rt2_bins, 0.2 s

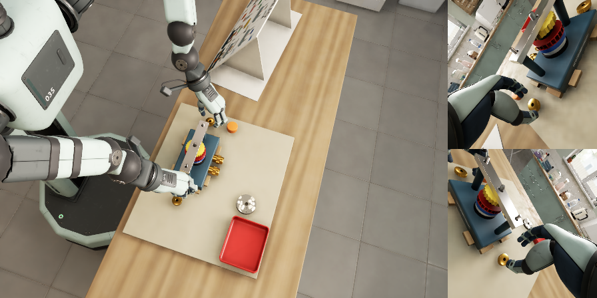R 464 -112 85, -1 0 -100, 95 32 -1, 40, tips 12 13 105, 20 65 105, 5 66 105, -9 34 55. L 469 132 46, 0 -1 -100, -94 34 0, 39, tips 13 -14 104, 20 -64 105, 5 -65 105, -9 -34 55. Base. Camera 624 -369 936, -9 42 -90, 95 31 5

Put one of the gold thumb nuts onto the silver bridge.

0 128 121 109 128 128 131 127 128 128 128 128 128 128 128 128 128 128 128 128 128 128 128 128 128 128 133 128 128 128 128 128 128 128 128 128 128 128 128 128 128 128
